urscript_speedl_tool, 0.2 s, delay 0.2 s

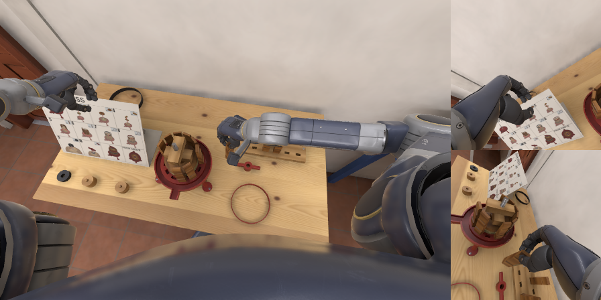R 12 575 290, -1 100 2, -73 -2 68, 5, tips 15 36 124, 24 56 125, 7 56 125, -10 42 56, -22 42 51. L -377 436 347, 2 98 17, -12 17 -98, 17, tips 15 -31 124, 23 -62 126, 7 -63 125, -10 -40 66, -21 -40 59. Base. Head -5 65. Camera 844, 0 91 42, 100 0 0

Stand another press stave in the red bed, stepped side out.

speedl(in_tool([0.168, 0.121, 0.040, -0.02, 0.02, -0.54]), a=5) # right
rq_move(255) # right
set_thumb([0.000, 0.000, 0.000]) # right
set_index([0.000, 0.000, 0.000]) # right
set_middle([0.000, 0.000, 0.000]) # right
set_ring([0.000, 0.000, 0.000]) # right
set_little([0.000, 0.000, 0.000]) # right
speedl(in_tool([0.000, 0.000, 0.000, 0.00, 0.00, 0.00]), a=5) # left
rq_move(209) # left
set_thumb([0.000, 0.000, 0.000]) # left
set_index([0.000, 0.000, 0.000]) # left
set_middle([0.000, 0.000, 0.000]) # left
set_ring([0.000, 0.000, 0.000]) # left
set_little([0.000, 0.000, 0.000]) # left
set_base([0.000, 0.000, 0.00])
set_head([0.00, 0.00])
